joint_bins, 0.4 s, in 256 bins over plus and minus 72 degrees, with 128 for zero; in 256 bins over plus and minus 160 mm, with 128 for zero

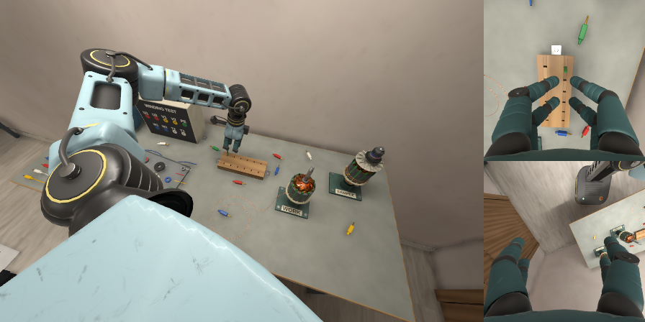R joints 24 145 4 91 -33 115 94, 272 -387 590, 0 0 -100, 0 100 0, 112, tips 19 -66 131, 19 66 131, -19 66 131, -19 -66 131. L joints 98 70 -122 101 -96 72 59, 429 390 100, -5 10 -99, 89 45 0, 15, tips 18 16 131, 19 -15 131, -19 -15 131, -19 15 131. Torso joints 772. Base. Head 42 54. Camera 106 50 643, 43 39 -81, 67 -74 0

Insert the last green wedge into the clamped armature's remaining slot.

128 128 128 128 128 128 128 255 128 128 128 128 128 128 128 128 128 128 128 128 126 128 128 127 128 126 126 33 128 128 128 128 128 128 128 128 128 128 128 128 128 128 128 128 128 128
